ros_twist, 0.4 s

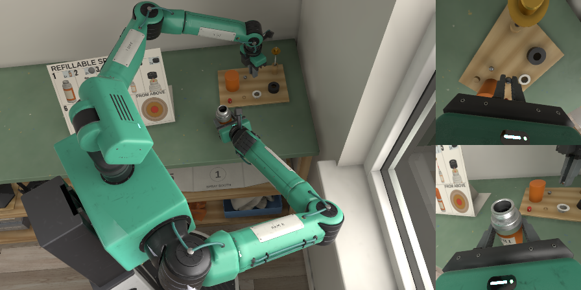R 475 240 93, 11 90 -42, 99 -12 -1, 57. L 694 362 87, 1 0 -100, 0 -100 0, 14. Base. Camera 68 -533 1327, 22 48 -85, 84 -54 -8

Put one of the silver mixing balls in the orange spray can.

right_twist: {linear: {x: -0.012, y: -0.101, z: -0.005}, angular: {x: 0.00, y: 0.00, z: 0.00}}
right_gripper: {position: 0.047}
left_twist: {linear: {x: -0.170, y: -0.124, z: 0.092}, angular: {x: 0.00, y: 0.00, z: 0.00}}
left_gripper: {position: 0.000}
cmd_vel: {linear: {x: 0.000, y: 0.000}, angular: {z: 0.000}}
